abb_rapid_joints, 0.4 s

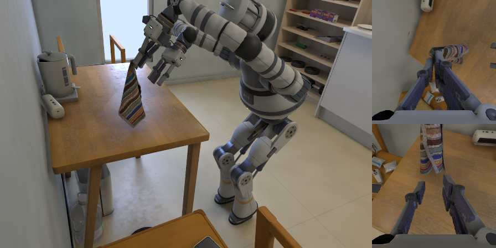R joints 139 42 92 122 68 72 65, 505 -72 909, 69 27 -67, 37 -93 0, 34. L joints 153 1 85 50 -84 -83 164, 602 -3 1020, 57 -8 -82, -77 -42 -48, 2. Torso joints 324. Camera 873 902 1358, -40 -75 -53, -90 43 8
T_ROB_R: MoveAbsJ [139.0,42.1,92.1,122.0,68.2,71.7,64.8], vmax, fine, tool0;
T_ROB_R: g_MoveTo 34.2;
T_ROB_L: MoveAbsJ [153.4,1.2,85.2,50.0,-83.9,-82.7,163.5], vmax, fine, tool0;
T_ROB_L: g_MoveTo 2.3;
Set_torso [324.4];

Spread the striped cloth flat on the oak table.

T_ROB_R: MoveAbsJ [132.1,49.3,93.1,111.9,78.6,55.5,31.2], vmax, fine, tool0;
T_ROB_R: g_MoveTo 31.2;
T_ROB_L: MoveAbsJ [153.4,1.2,85.2,49.9,-83.9,-82.7,163.6], vmax, fine, tool0;
T_ROB_L: g_MoveTo 0.0;
